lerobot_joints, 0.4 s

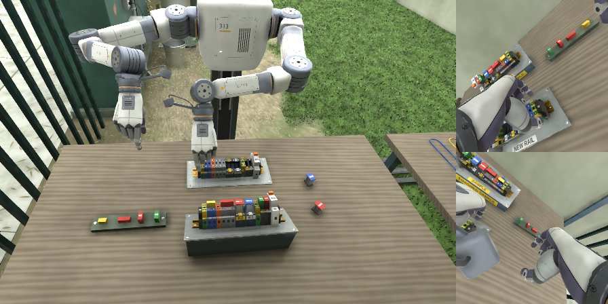R joints 72 69 -63 112 62 -75 45, 561 -334 153, 0 0 -100, 100 -5 0, 35, tips 15 12 124, 15 81 125, 6 44 74, -10 40 66, -21 39 60. L joints 83 -6 -90 72 47 -81 81, 592 -162 72, 0 -1 -100, -100 2 0, 35, tips 15 -11 124, 15 -79 125, 7 -43 70, -10 -41 62, -22 -40 56. Torso joints 665. Base. Camera 1140 -158 693, -68 11 -72, 11 99 5
{"right_j1.pos": 72.2, "right_j2.pos": 68.6, "right_j3.pos": -62.6, "right_j4.pos": 111.6, "right_j5.pos": 62.3, "right_j6.pos": -75.4, "right_j7.pos": 45.0, "right_grip.pos": 37, "right_thumb_x.pos": 15.1, "right_thumb_y.pos": 12.3, "right_thumb_z.pos": 124.0, "right_index_x.pos": 14.9, "right_index_y.pos": 81.1, "right_index_z.pos": 124.9, "right_middle_x.pos": 6.3, "right_middle_y.pos": 43.8, "right_middle_z.pos": 74.0, "right_ring_x.pos": -9.8, "right_ring_y.pos": 40.0, "right_ring_z.pos": 65.8, "right_little_x.pos": -21.2, "right_little_y.pos": 38.9, "right_little_z.pos": 59.6, "left_j1.pos": 83.2, "left_j2.pos": -6.4, "left_j3.pos": -89.8, "left_j4.pos": 72.0, "left_j5.pos": 46.8, "left_j6.pos": -80.9, "left_j7.pos": 80.8, "left_grip.pos": 37, "left_thumb_x.pos": 15.3, "left_thumb_y.pos": -11.2, "left_thumb_z.pos": 124.0, "left_index_x.pos": 15.0, "left_index_y.pos": -79.5, "left_index_z.pos": 125.4, "left_middle_x.pos": 6.6, "left_middle_y.pos": -43.3, "left_middle_z.pos": 70.5, "left_ring_x.pos": -9.7, "left_ring_y.pos": -40.7, "left_ring_z.pos": 62.3, "left_little_x.pos": -21.5, "left_little_y.pos": -39.7, "left_little_z.pos": 55.8, "t1.pos": 664.5, "forward.pos": 0.0, "left.pos": 0.0, "turn_left.pos": 0.0}

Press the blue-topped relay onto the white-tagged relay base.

{"right_j1.pos": 72.7, "right_j2.pos": 68.5, "right_j3.pos": -62.4, "right_j4.pos": 111.4, "right_j5.pos": 62.7, "right_j6.pos": -76.0, "right_j7.pos": 44.7, "right_grip.pos": 37, "right_thumb_x.pos": 15.1, "right_thumb_y.pos": 12.4, "right_thumb_z.pos": 124.0, "right_index_x.pos": 15.0, "right_index_y.pos": 81.4, "right_index_z.pos": 124.9, "right_middle_x.pos": 6.3, "right_middle_y.pos": 43.7, "right_middle_z.pos": 73.3, "right_ring_x.pos": -9.9, "right_ring_y.pos": 39.9, "right_ring_z.pos": 65.8, "right_little_x.pos": -20.9, "right_little_y.pos": 38.8, "right_little_z.pos": 59.6, "left_j1.pos": 87.6, "left_j2.pos": 6.8, "left_j3.pos": -87.9, "left_j4.pos": 83.6, "left_j5.pos": 50.9, "left_j6.pos": -84.7, "left_j7.pos": 80.4, "left_grip.pos": 34, "left_thumb_x.pos": 14.7, "left_thumb_y.pos": -13.8, "left_thumb_z.pos": 124.0, "left_index_x.pos": 15.0, "left_index_y.pos": -79.0, "left_index_z.pos": 125.6, "left_middle_x.pos": 5.8, "left_middle_y.pos": -43.4, "left_middle_z.pos": 74.0, "left_ring_x.pos": -9.7, "left_ring_y.pos": -40.7, "left_ring_z.pos": 64.3, "left_little_x.pos": -20.7, "left_little_y.pos": -39.3, "left_little_z.pos": 59.9, "t1.pos": 659.2, "forward.pos": 0.0, "left.pos": -0.1, "turn_left.pos": 0.0}
